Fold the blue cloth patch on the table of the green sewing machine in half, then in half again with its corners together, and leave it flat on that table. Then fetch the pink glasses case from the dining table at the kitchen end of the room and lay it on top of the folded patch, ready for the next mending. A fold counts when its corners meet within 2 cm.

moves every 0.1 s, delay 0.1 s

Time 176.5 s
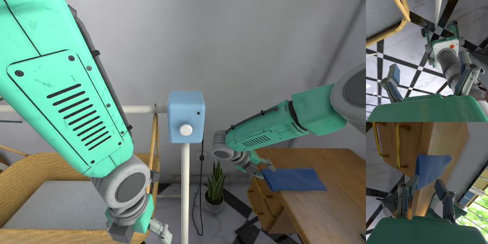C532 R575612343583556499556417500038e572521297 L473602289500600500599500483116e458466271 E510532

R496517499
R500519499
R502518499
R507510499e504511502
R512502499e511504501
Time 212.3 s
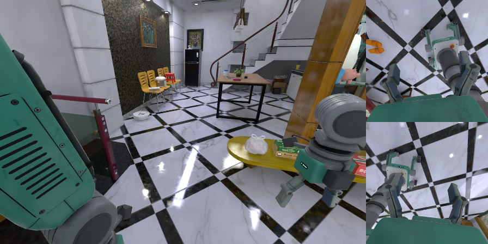C525 R571580311500600500600500500095e638504264 L463605283500600500600500500116e450469263 E500524

B536499500
B533500500
B529500500
B525500500
B520500500
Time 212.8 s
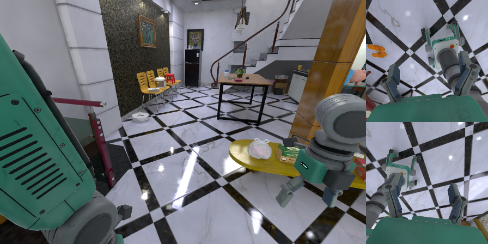C525 R571580311500600500600500500095e638504264 L463605283500600500600500500116e450469263 E500524

B516500500
B512500500
B509500500
hold
hold
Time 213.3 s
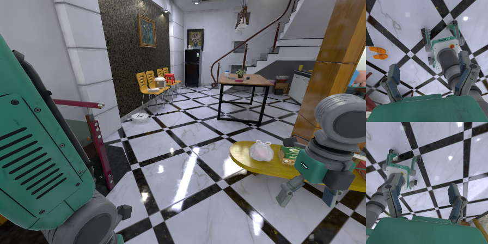C525 R571580311500600500600500500095e638504264 L463605283500600500600500500116e451469263 E500524

hold
hold
hold
hold
B501500500
